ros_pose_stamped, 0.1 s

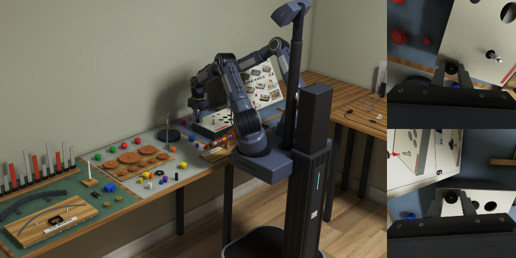R 561 -235 80, -1 0 -100, -99 -13 1, 35. L 561 38 80, -1 0 -100, -96 -26 1, 26. Base. Camera -1454 1953 1372, 66 -61 -44, -68 -73 0
right_pose: {position: {x: 0.5606, y: -0.2353, z: 0.0798}, orientation: {x: 0.752, y: -0.659, z: -0.003, w: 0.004}}
right_gripper: {position: 0.0354}
left_pose: {position: {x: 0.5610, y: 0.0383, z: 0.0803}, orientation: {x: 0.795, y: -0.607, z: -0.001, w: 0.003}}
left_gripper: {position: 0.0257}
base: {forward: 0.0000, left: 0.0000, turn_left: 0.000}

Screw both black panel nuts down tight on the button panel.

right_pose: {position: {x: 0.5607, y: -0.2354, z: 0.0798}, orientation: {x: 0.883, y: -0.469, z: -0.003, w: 0.000}}
right_gripper: {position: 0.0194}
left_pose: {position: {x: 0.5616, y: 0.0389, z: 0.0791}, orientation: {x: 0.795, y: -0.607, z: -0.001, w: 0.003}}
left_gripper: {position: 0.0181}
